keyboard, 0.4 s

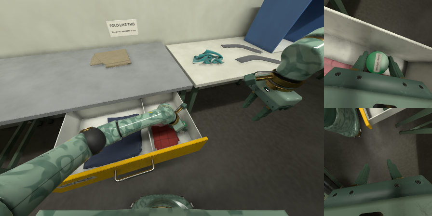R 326 312 243, 0 100 0, -12 0 99, 50. L 122 556 330, 53 82 21, 38 -1 -92, 55. Base. Head 0 50. Camera 1277, 0 77 64, 100 0 0

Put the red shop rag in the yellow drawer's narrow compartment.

L> f2 x6
